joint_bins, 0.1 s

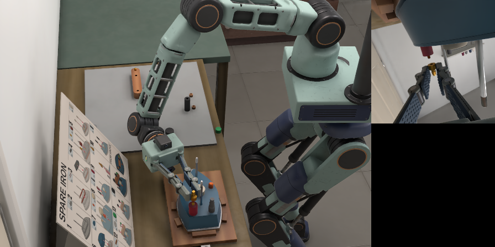R joints -15 69 10 86 80 87 26, 395 447 907, -45 89 4, -89 -45 0, 15. Torso joints 321. Base. Camera 420 1418 1988, -1 -75 -66, -100 1 1

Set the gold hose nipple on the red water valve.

128 130 128 127 128 128 127 13 128 128 128 128
